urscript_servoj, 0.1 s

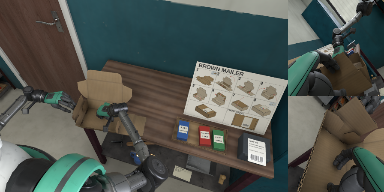R joints 39 28 -59 86 63 -50 -48, 463 -6 798, 19 0 -98, 11 99 2, 40, tips 14 22 124, 23 79 125, 7 75 125, -10 40 64, -21 39 58. L joints 9 28 -4 80 109 -82 -94, 421 168 867, 11 -68 -72, -11 71 -69, 45, tips 15 -17 124, 23 -77 125, 6 -77 126, -10 -40 66, -22 -39 60. Torso joints 323. Base. Camera -8 -387 1737, 58 21 -79, 33 -95 -1
servoj([0.6746, 0.4864, -1.0342, 1.5043, 1.1063, -0.8791, -0.8336]) # right
rq_move(148) # right
set_thumb([0.014, 0.022, 0.124]) # right
set_index([0.023, 0.079, 0.125]) # right
set_middle([0.007, 0.075, 0.125]) # right
set_ring([-0.010, 0.040, 0.064]) # right
set_little([-0.021, 0.039, 0.058]) # right
servoj([0.1531, 0.4828, -0.0681, 1.3876, 1.9104, -1.4251, -1.6407]) # left
rq_move(135) # left
set_thumb([0.015, -0.017, 0.124]) # left
set_index([0.023, -0.077, 0.125]) # left
set_middle([0.006, -0.077, 0.126]) # left
set_ring([-0.010, -0.040, 0.066]) # left
set_little([-0.022, -0.039, 0.060]) # left
set_torso([0.323])
set_base([0.000, 0.000, 0.0000])

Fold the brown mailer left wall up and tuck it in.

servoj([0.6731, 0.4876, -1.0372, 1.4883, 1.1104, -0.8869, -0.8387]) # right
rq_move(141) # right
set_thumb([0.015, 0.019, 0.125]) # right
set_index([0.023, 0.078, 0.126]) # right
set_middle([0.006, 0.075, 0.125]) # right
set_ring([-0.010, 0.041, 0.064]) # right
servoj([0.1833, 0.4660, -0.1299, 1.4321, 1.8219, -1.3542, -1.5784]) # left
rq_move(133) # left
set_thumb([0.016, -0.017, 0.124]) # left
set_index([0.024, -0.077, 0.125]) # left
set_middle([0.005, -0.079, 0.126]) # left
set_ring([-0.010, -0.040, 0.067]) # left
set_little([-0.021, -0.039, 0.060]) # left
